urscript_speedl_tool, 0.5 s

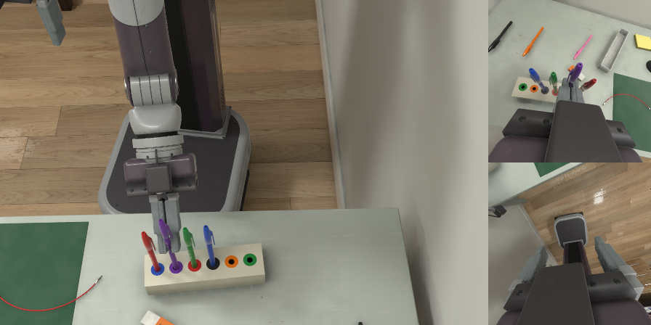R -345 579 637, 0 100 0, -99 0 16, 94. L -135 738 369, 7 64 -77, -100 0 -9, 6. Camera 847, -3 83 56, 100 4 0

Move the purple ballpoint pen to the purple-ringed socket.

speedl(in_tool([0.000, 0.000, 0.000, 0.00, 0.00, 0.00]), a=5) # right
rq_move(0) # right
speedl(in_tool([-0.019, 0.000, 0.014, 0.00, 0.00, 0.00]), a=5) # left
rq_move(255) # left
